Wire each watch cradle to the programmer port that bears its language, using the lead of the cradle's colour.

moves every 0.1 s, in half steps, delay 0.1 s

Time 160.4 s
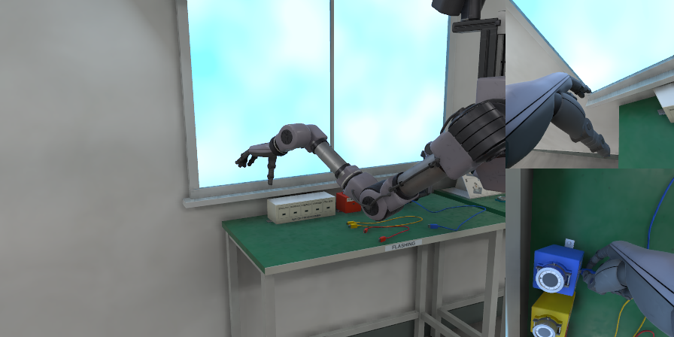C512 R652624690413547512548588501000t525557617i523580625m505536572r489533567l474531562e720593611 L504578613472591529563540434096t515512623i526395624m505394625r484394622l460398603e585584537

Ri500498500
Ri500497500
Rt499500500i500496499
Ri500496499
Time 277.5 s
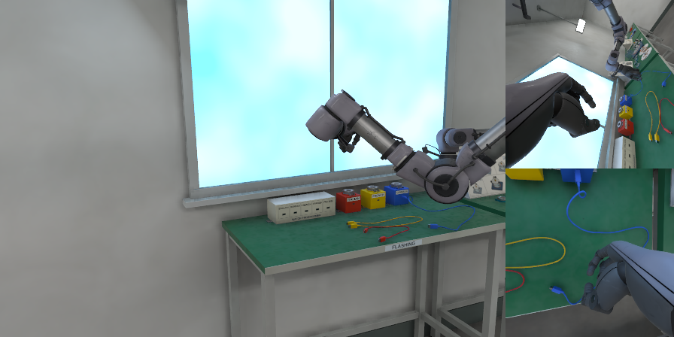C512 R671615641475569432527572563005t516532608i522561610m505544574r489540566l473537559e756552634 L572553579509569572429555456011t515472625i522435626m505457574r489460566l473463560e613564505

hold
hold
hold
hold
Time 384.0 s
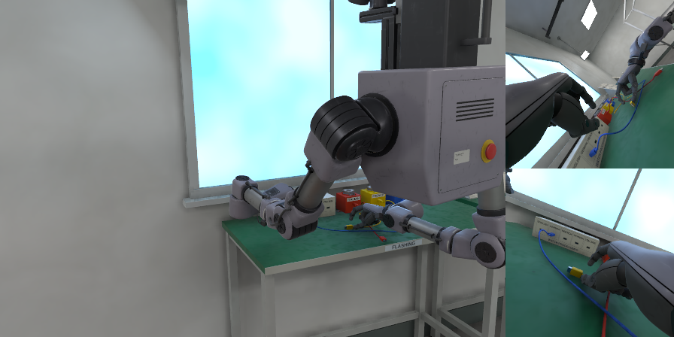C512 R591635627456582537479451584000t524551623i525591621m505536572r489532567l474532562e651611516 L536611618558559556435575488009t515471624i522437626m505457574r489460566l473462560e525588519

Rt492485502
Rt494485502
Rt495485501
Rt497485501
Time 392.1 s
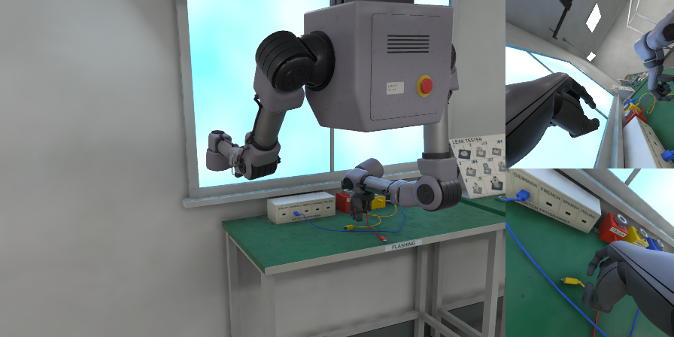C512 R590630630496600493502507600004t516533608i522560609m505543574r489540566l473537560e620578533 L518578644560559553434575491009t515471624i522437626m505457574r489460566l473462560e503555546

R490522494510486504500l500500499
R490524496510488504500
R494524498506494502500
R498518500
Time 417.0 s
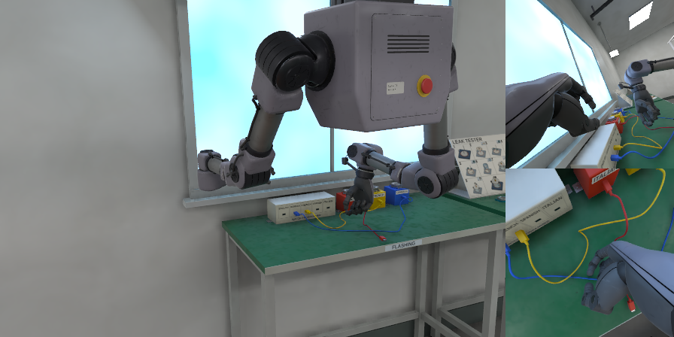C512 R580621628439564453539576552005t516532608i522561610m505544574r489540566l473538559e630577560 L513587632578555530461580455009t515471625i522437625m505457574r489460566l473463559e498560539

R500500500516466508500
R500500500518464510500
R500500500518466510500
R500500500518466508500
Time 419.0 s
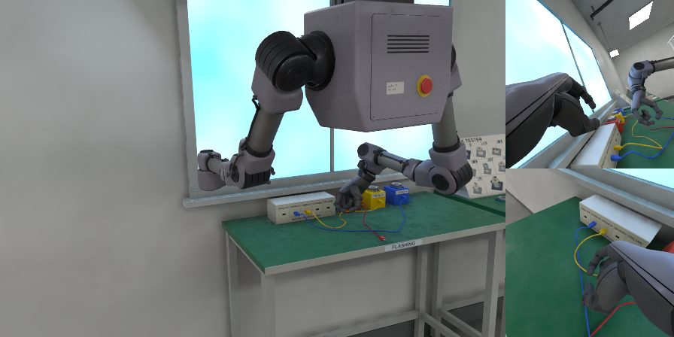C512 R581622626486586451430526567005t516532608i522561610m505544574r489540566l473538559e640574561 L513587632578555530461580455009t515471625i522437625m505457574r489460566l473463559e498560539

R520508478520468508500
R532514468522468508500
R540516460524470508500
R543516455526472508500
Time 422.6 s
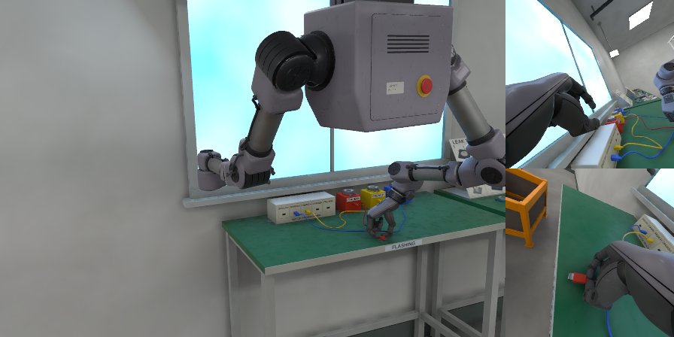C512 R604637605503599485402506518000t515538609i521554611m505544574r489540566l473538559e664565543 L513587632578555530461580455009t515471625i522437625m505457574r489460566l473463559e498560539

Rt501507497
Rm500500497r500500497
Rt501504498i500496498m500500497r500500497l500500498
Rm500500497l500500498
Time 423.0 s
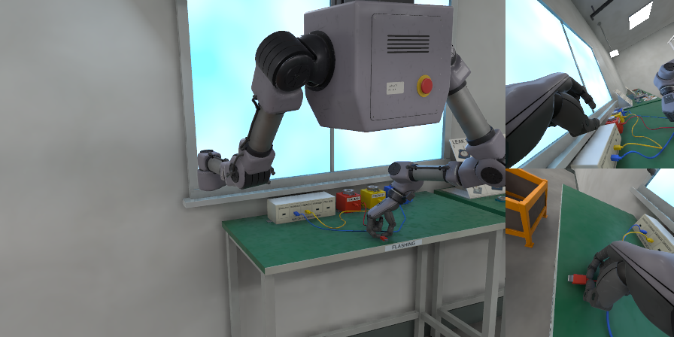C512 R604638605503599485402506518000t515539608i521552609m505544571r489540563l473538556e664565543 L513587632578555530461580455009t515471625i522437625m505457574r489460566l473463559e498560539

Rm500500497r500501497l500500498
hold
hold
Rl500501500
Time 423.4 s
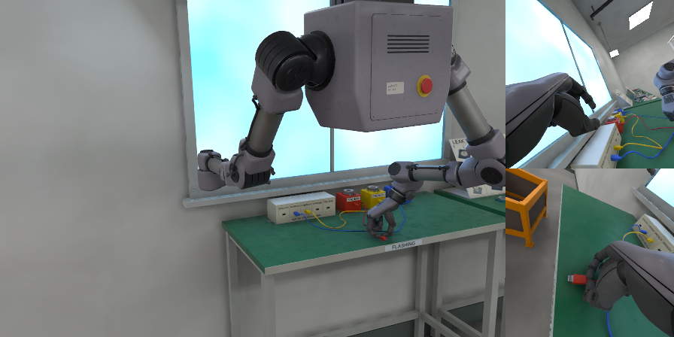C512 R604638605503599485402506518000t515539608i521552609m505544567r488541559l473538554e664565543 L513587632578555530461580455009t515471625i522437625m505457574r489460566l473463559e498560539

Rm500500501r500500501l500501501
Rr500500502
Rm500500502l500500501
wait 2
R500496500
R500490498
R500478498
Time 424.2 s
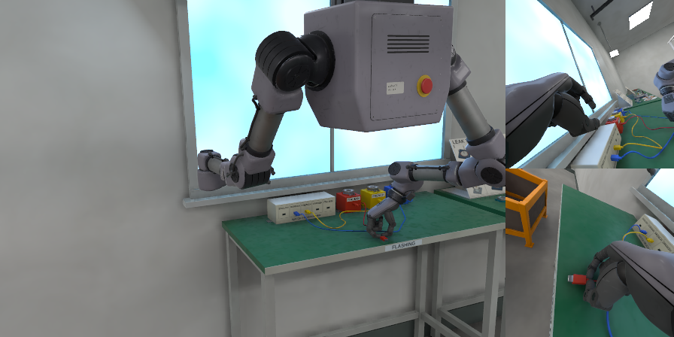C512 R604637605503599485402506518000t515539608i521552609m505544569r488541561l473539555e664565543 L513587632578555530461580455009t515471625i522437625m505457574r489460566l473463559e498560539

R500470500
R500468502
R500474500
R500484498
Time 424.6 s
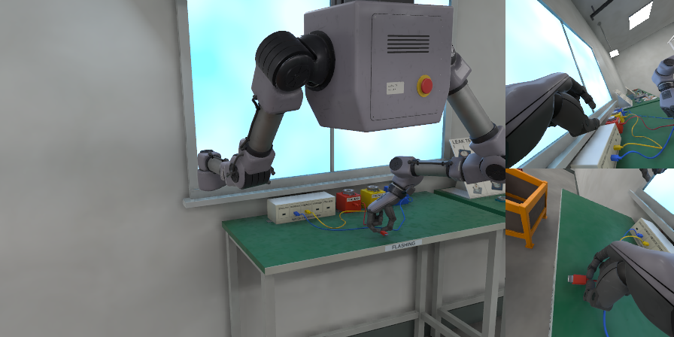C512 R604632605503599485402506518000t515539608i521552610m505544569r488541561l473539555e667562544 L513587632578555530461580455009t515471625i522437625m505457574r489460566l473463559e498560539

hold
hold
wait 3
R500500504
hold
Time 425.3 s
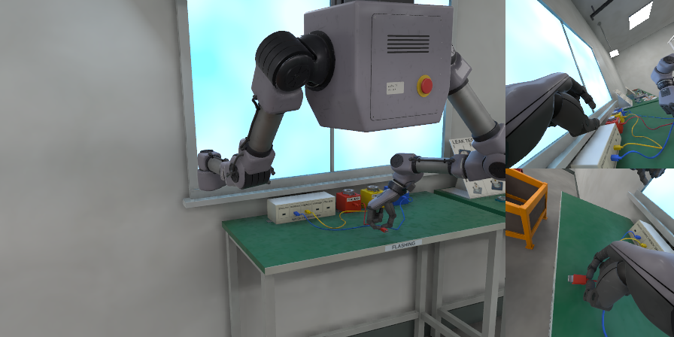C512 R604630605503599485402506518000t515539608i521552610m505544569r488541561l473539555e669561544 L513587632578555530461580455009t515471625i522437625m505457574r489460566l473463559e498560539

hold
hold
R498498502498504498500
R496498506498510498500
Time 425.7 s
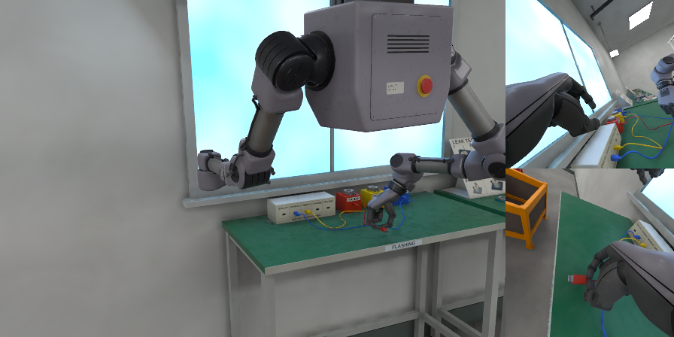C512 R604630605503599485402506518000t515539608i521552610m505544569r488541561l473539555e669561544 L513587632578555530461580455009t515471625i522437625m505457574r489460566l473463559e498560539

R492494510498520498500
R492494514496528496500
R490492518496534494500
R488492522496538494500
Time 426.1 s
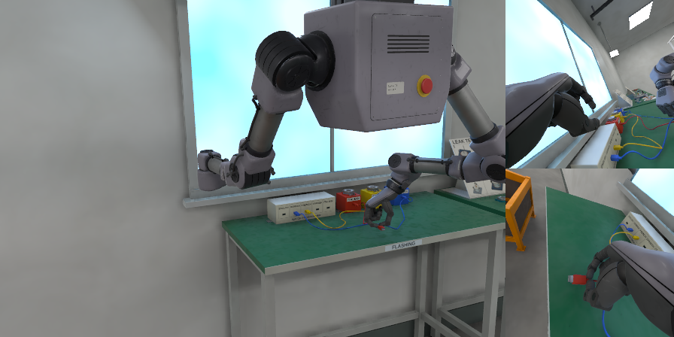C512 R603629607503598482406509533000t515539608i521552610m505544569r488541561l473539555e667562543 L513587631578555530461580455009t515471625i522437625m505457574r489460566l473463559e498560539

R486492522496540496500
R486492522496540496500
R488494520496538494500
R488494520496538494500
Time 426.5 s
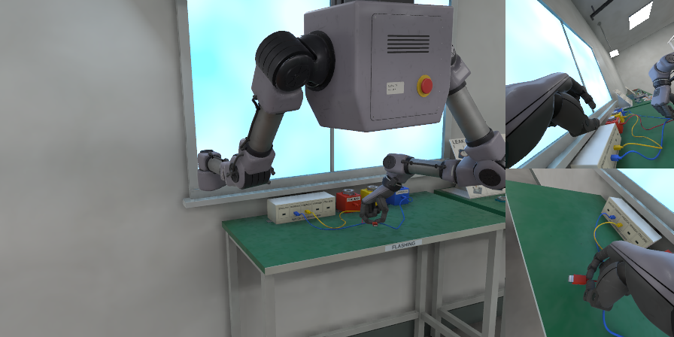C512 R600627612501598478419513558000t515539608i521552609m505544569r488541561l473539555e662566541 L513587632578555530461580455009t515471625i522437625m505457574r489460566l473463559e498560539

R488494520496540496500
R488494522498540496500
R488496520498540494500
R488496520496540494500
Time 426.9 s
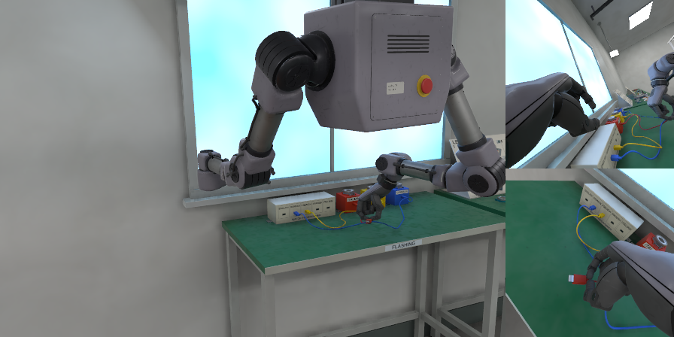C512 R598626616497597476439518577000t515539608i521552609m505544569r488541561l473539555e654570539 L513587632578555530461580455009t515471625i522437625m505457574r489460566l473463559e498560539

R488496520498540496500
R488496520498538496500
R488496520498538496500
R488498520498540494500
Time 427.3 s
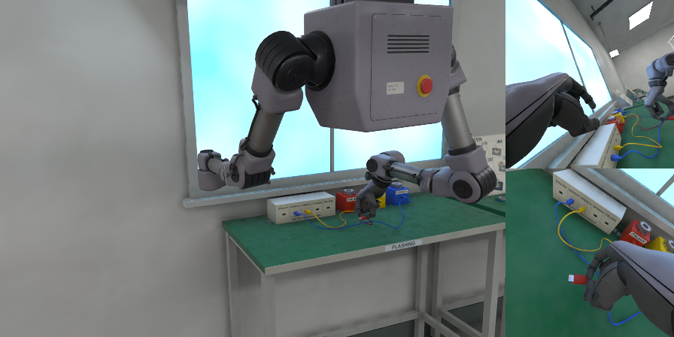C512 R595625620493596475464521591000t515539608i521552609m505544569r488541561l473539555e644574537 L513587632578555530461580455009t515471625i522437625m505457574r489460566l473463559e498560539

R488498520498540494500
R488498520498538496500
R488498520498538496500
R490498520500540494500
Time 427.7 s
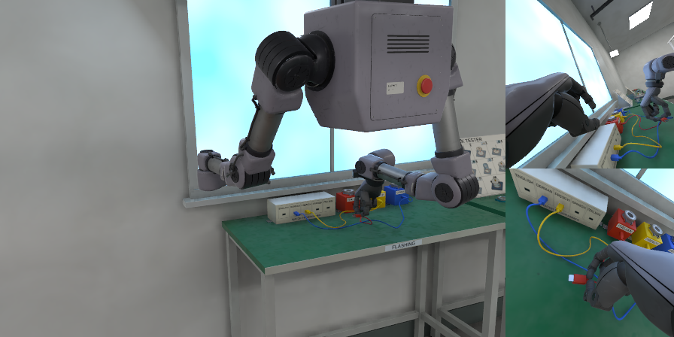C512 R593625624488596476492524597000t515539608i521552609m505544569r488541561l473539555e633577537 L513587632578555530461580455009t515471625i522437625m505457574r489460566l473463559e498560539

R488500518500540494500
R486498518500540496500
R488500518500538496500
R490500520500538496500
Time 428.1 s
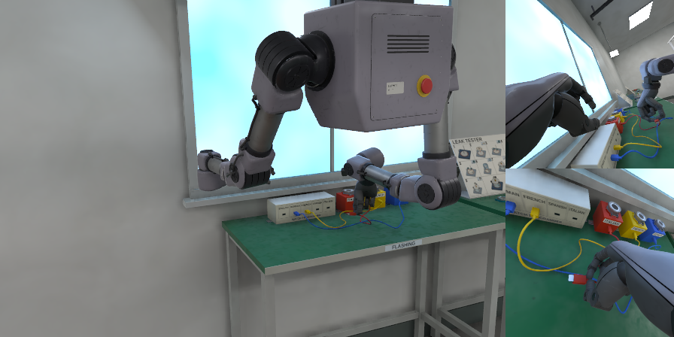C512 R590624628485597479521524595000t515539608i521552609m505544569r488541561l473539555e622579538 L513587632578555530461580455009t515471625i522437625m505457574r489460566l473463559e498560539

R488500520500540494500
R488500520500540494500
R486502520502540494500
R488502520502538496500
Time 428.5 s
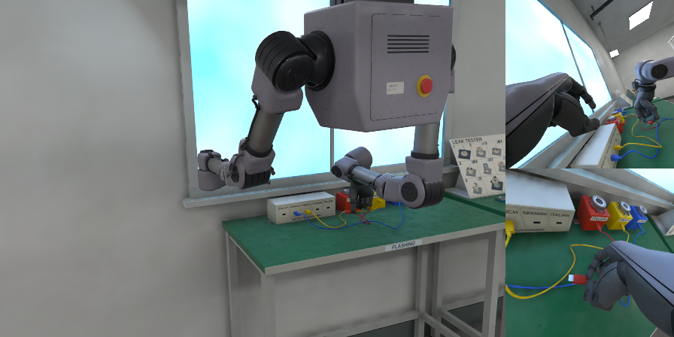C512 R587625633483597484548523585000t515539608i521552609m505544569r488541561l473539555e613579542 L513587632578555530461580455009t515471625i522437625m505457574r489460566l473463559e498560539

R488502518502538496500
R488502520502540494500
R486502520502540494500
R486502520502540494500
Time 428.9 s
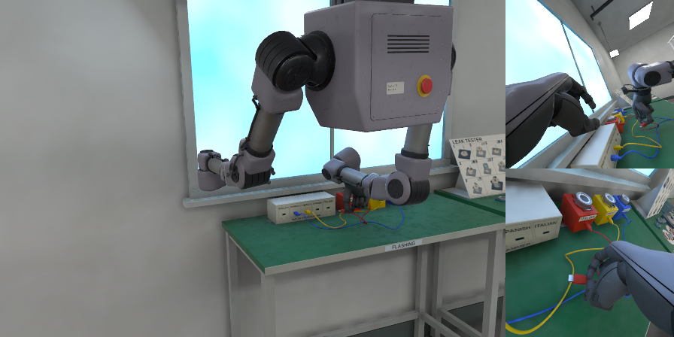C512 R585625637482598490570519568000t515539608i521552609m505544569r488541561l473539555e605579547 L513587632578555530461580455009t515471625i522437625m505457574r489460566l473463559e498560539

R486504518504538494500
R486504520504538494500
R486504520504540496500
R486504520504540496500
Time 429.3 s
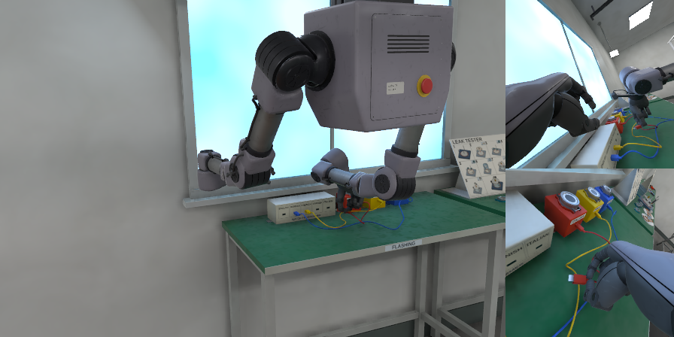C512 R582626641485599497587515547000t515539608i521552609m505544569r488541561l473539555e598577553 L513587631578555530461580455009t515471625i522437625m505457574r489460566l473463559e498560539

R486506520506540494500
R484506520506538494500
R486506518506538494500
R486506520506538494500
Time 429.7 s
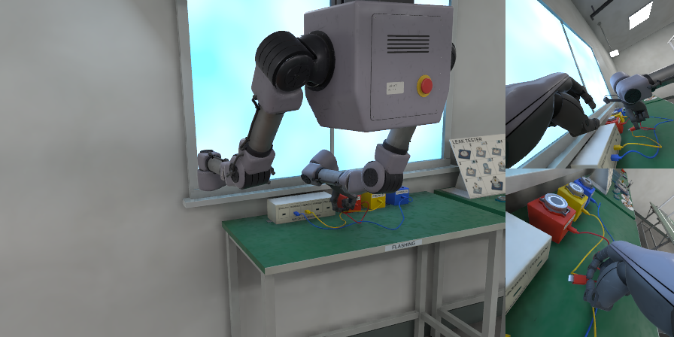C512 R579627646488599505597510521000t515539608i521552609m505544569r488541561l473539555e592574561 L513587632578555530461580455009t515471625i522437625m505457574r489460566l473463559e498560539

R486508520508536494500
R488506518506532496500
R492506512504524498500
R496504508504514498500
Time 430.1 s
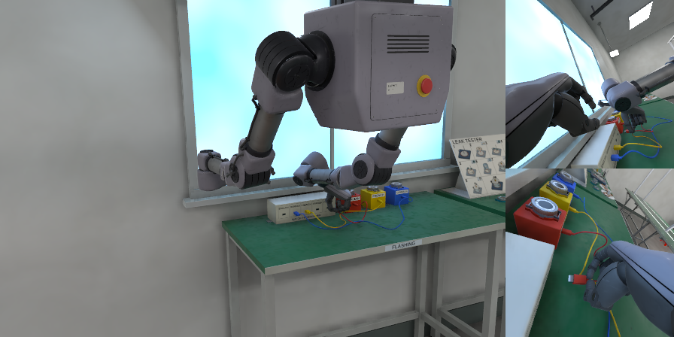C512 R577629650494599512600506496000t515539608i521552609m505544569r488541561l473539555e586570570 L513587632578555530461580455009t515471625i522437625m505457574r489460566l473463559e498560539

R498502502502508498500
R498500500500502500500
hold
hold
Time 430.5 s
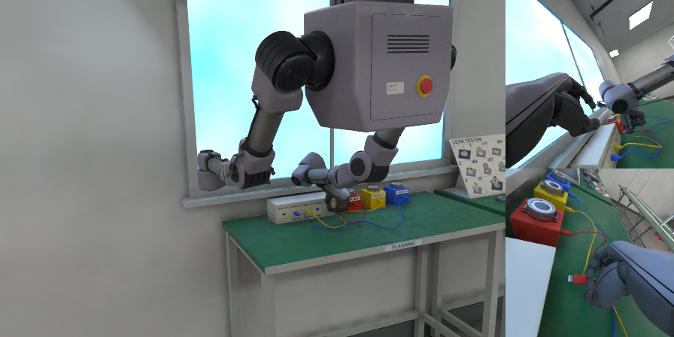C512 R576629651496599513599506492000t515539608i521552609m505544569r488541561l473539555e585569573 L513587632578555530461580455009t515471625i522437625m505457574r489460566l473463559e498560539

R498502506498502500500
R496504512496502500500
R492502522494502500500
R490504526492502498500
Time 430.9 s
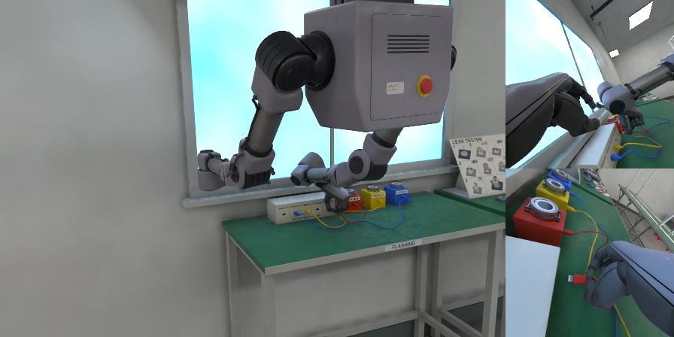C512 R576629652496599511599505491000t515539608i521552609m505544569r488541561l473539555e584567575 L513587632578555530461580455009t515471625i522437625m505457574r489460566l473463559e498560539

R490502524494502498500
R492502518496502500500
R496500510
R498500506
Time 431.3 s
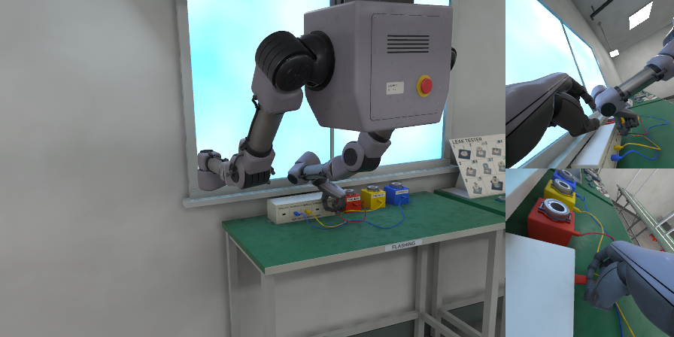C512 R574630657496600507599504489000t515539608i521552609m505544569r488541561l473539555e582563583 L513587632578555530461580455009t515471625i522437625m505457574r489460566l473463559e498560539

R498500506
R498500506
R498498506
R498498508
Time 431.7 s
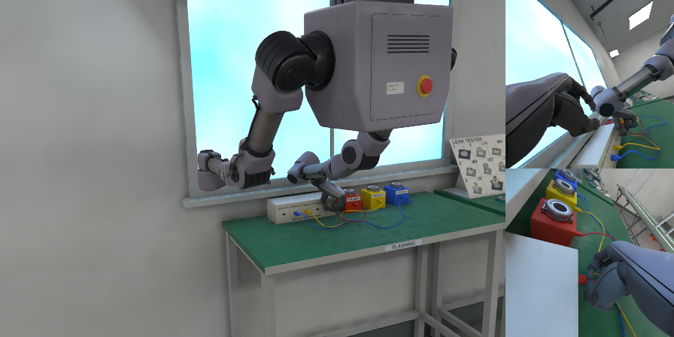C512 R574630657496600507599504489000t515539608i521552609m505544569r488541561l473539555e581561584 L513587631578555530461580455009t515471625i522437625m505457574r489460566l473463559e498560539

hold
R498498506
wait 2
R496496508
R494494512
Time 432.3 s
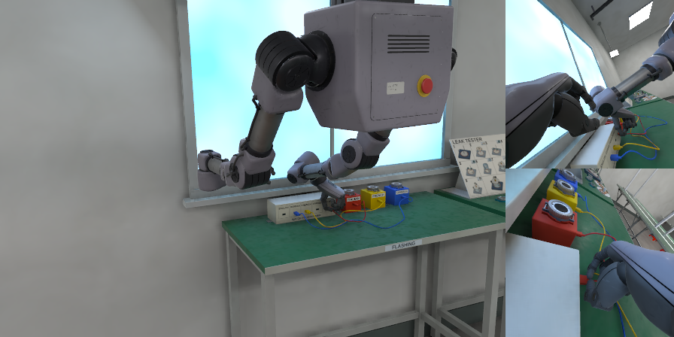C512 R574630658496600507599504489000t514539608i521552609m505544569r488541561l473539555e581561585 L513587631578555530461580455009t515471625i522437625m505457574r489460566l473463559e498560539

R492494516
R490492518
R490490520
R490492518t502505498i499494497m500500499
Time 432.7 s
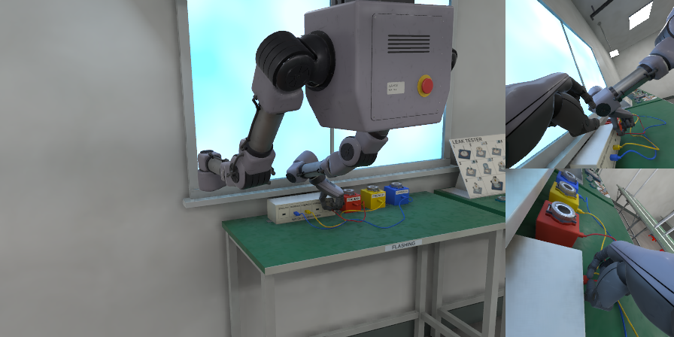C512 R573629659497600507599504489000t514539608i521553610m505544569r488541561l473539555e580559587 L513587631578555530461580454009t515471625i522437625m505457574r489460566l473463559e498560539

hold
Rt502506497i499492496m500500498r500500499l500500499
R496496512
R498498506t502507496i499490494r500500498
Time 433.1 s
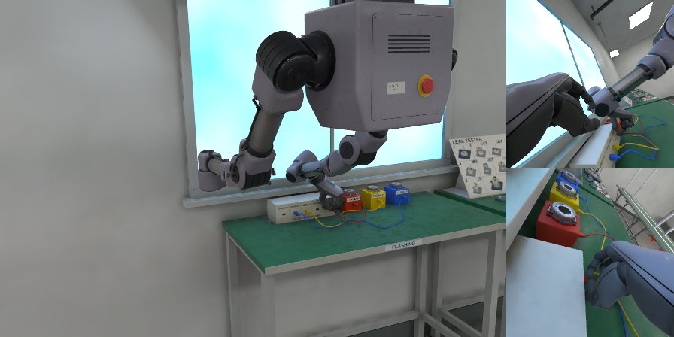C512 R573629659497600507599504488000t514540608i521554610m505544568r488541560l473539555e579558588 L513587631578555530461580454009t515471625i522437625m505457574r489460566l473463559e498560539

R502500502
R504502498t503509496i499489494m500501498l500501499
hold
Rt503506497i500493496r500501499l500501498
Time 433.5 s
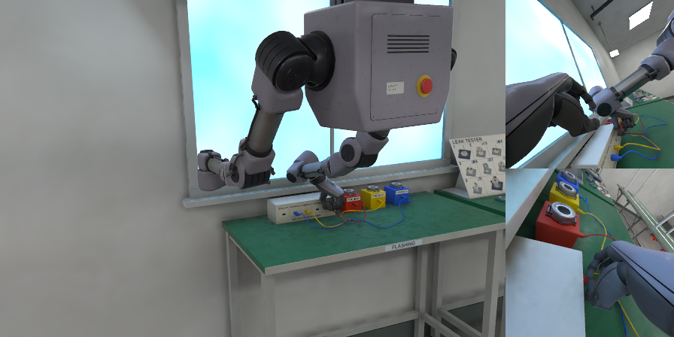C512 R573630659496600508599505489000t514540608i521552610m505544566r488541559l473539554e580560586 L513587632578555530461580455009t515471625i522437625m505457574r489460566l473463559e498560539

Rt502504498i500495497l500499500
Rm500499502r500500501l500499501
Rm500499503r500499502l500499502
hold
Rr500499502l500500501
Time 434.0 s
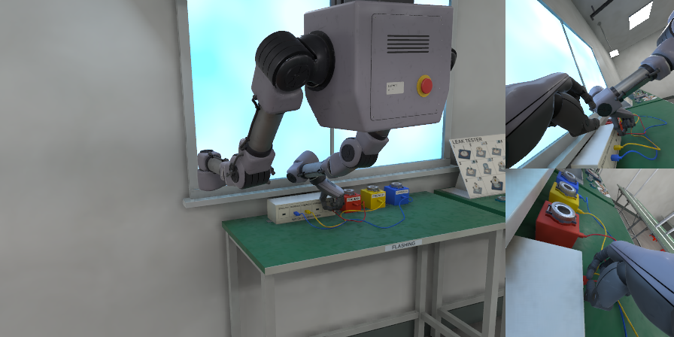C512 R573630659496600507599505489000t514539608i521552610m505544568r488541560l473539554e581560586 L513587632578555530461580455009t515471625i522437625m505457574r489460566l473463559e498560539

R500502498m500500501l500500501
hold
hold
R502500496
hold
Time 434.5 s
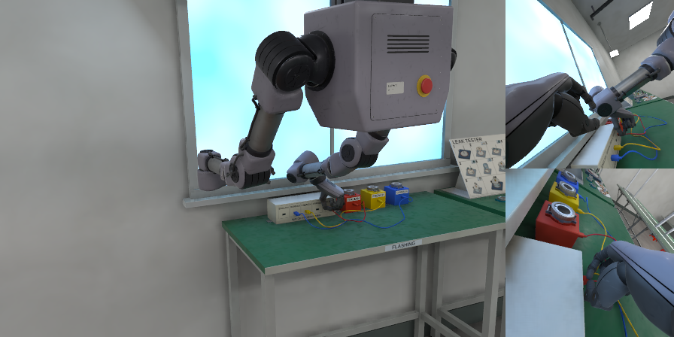C512 R573630659496600508599505489000t514539608i521552610m505544569r489541561l473539555e581560586 L513587632578555530461580455009t515471625i522437625m505457574r489460566l473463559e498560539

R502502496
R502502494
hold
hold
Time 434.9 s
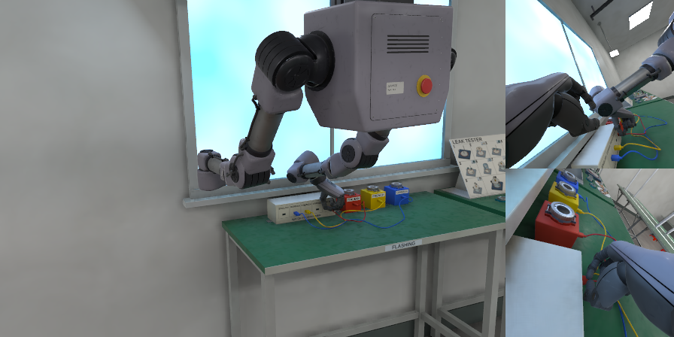C512 R573630659496600508599505489000t515539609i521552610m505544569r489541561l473539555e581560585 L513587632578555530461580455009t515471625i522437625m505457574r489460566l473463559e498560539

hold
Rt501504498i500496498m500500501r500500501l500500501
Rt501500499i500501499m500500503r500500502l500499502
Rt501495500i501507500m500500505r500500504l500499503
Rt501494500i501509500r500500504l500499503
hold
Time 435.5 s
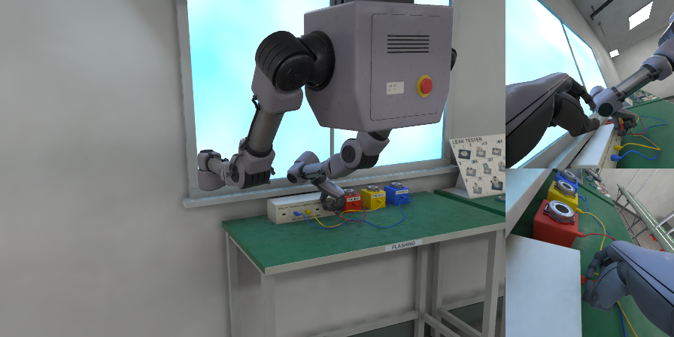C512 R574630658496600507599505489000t516536608i522556609m505543573r489540564l473538558e581561585 L513587632578555530461580455009t515471625i522437625m505457574r489460566l473463559e498560539

Rm500500501
hold
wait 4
R500494500
R502486498
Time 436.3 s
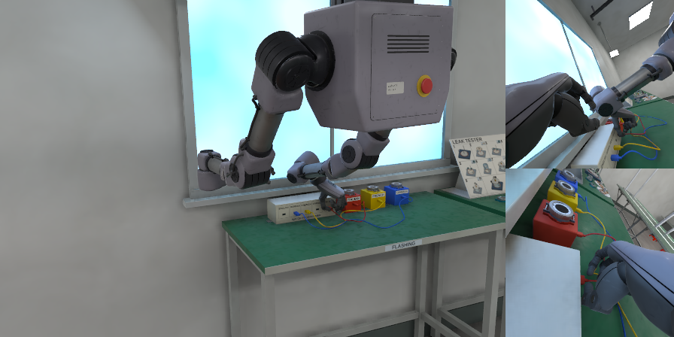C512 R574630658496600507599505489005t516532609i522561610m505544574r489541566l473537559e581561585 L513587632578555530461580455009t515471625i522437625m505457574r489460566l473463559e498560539

R504470496
R504456492
R506436486
R508426478
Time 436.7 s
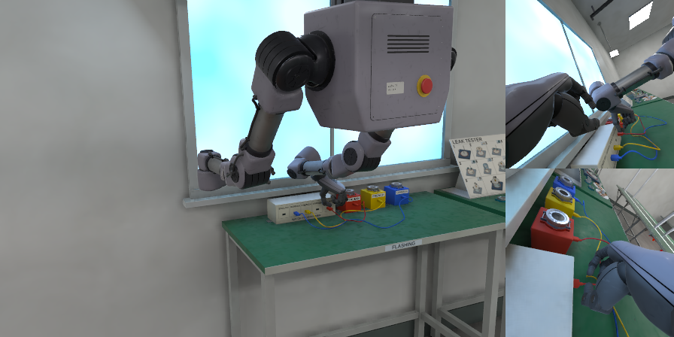C512 R574624657496600508599505489005t516532609i522561610m505544574r489541566l473537559e582563582 L513587632578555530461580455009t515471625i522437625m505457574r489460566l473463559e498560539

R510418472
R510424472
R506442480
R504464488
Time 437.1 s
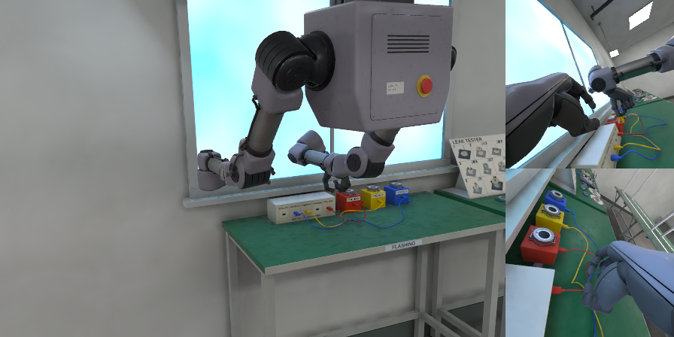C512 R576608652496600508599505489005t516532609i522561610m505544574r489541566l473537559e583566576 L513587632578555530461580455009t515471625i522437625m505457574r489460566l473463559e498560539

R502486496500500498500
hold
hold
hold
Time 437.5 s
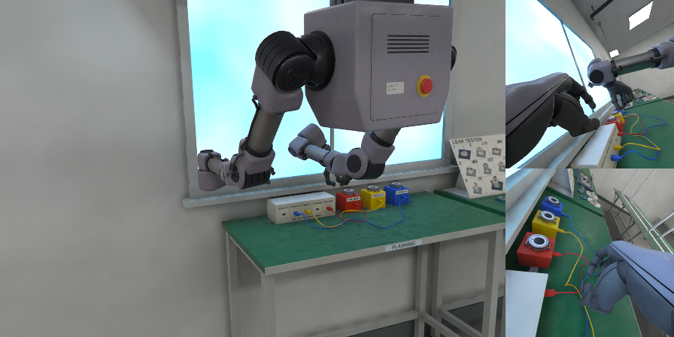C512 R577604651497600508599504489005t516532609i522561610m505544574r489541566l473537559e583567575 L513587632578555530461580455009t515471625i522437625m505457574r489460566l473463559e498560539

hold
hold
hold
hold
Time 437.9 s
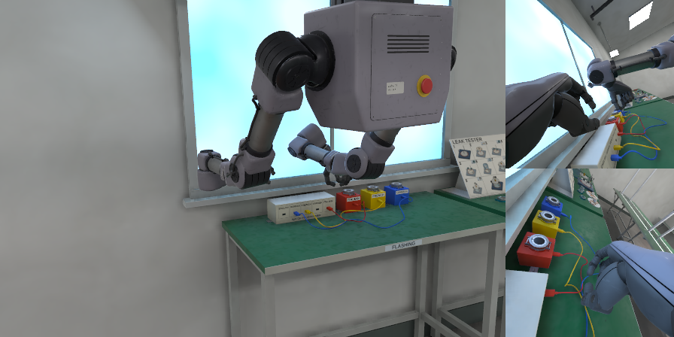C512 R577604651497600508599504489005t516532609i522561610m505544574r489541566l473537559e583566575 L513587632578555530461580455009t515471625i522437625m505457574r489460566l473463559e498560539

hold
hold
hold
hold
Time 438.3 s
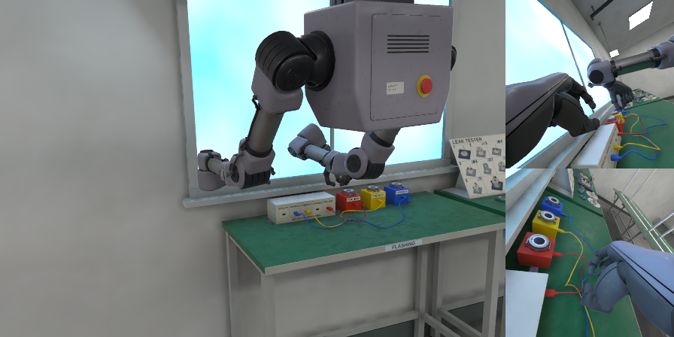C512 R577604651497600508599504489005t516532609i522561610m505544574r489541566l473537559e583566575 L513587632578555530461580455009t515471625i522437625m505457574r489460566l473463559e498560539

done
